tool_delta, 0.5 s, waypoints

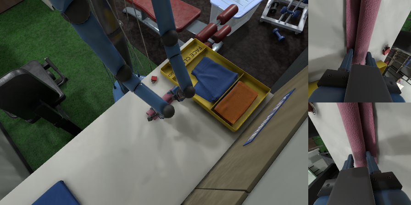R -44 1170 462, -36 86 36, 60 51 -61, 41. L 72 1170 575, -39 86 34, -60 -52 61, 41. Base. Camera 1206, -4 91 41, 100 4 0

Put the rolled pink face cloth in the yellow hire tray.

R500514489480500500516 L500487490521500501516
